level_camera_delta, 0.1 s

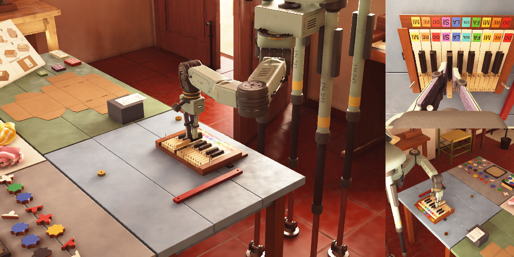R -28 925 1812, 0 100 0, 62 0 -78, 10. Base. Camera 999, -1 45 89, 100 3 0

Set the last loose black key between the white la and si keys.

R499504500500500500490 B500500500
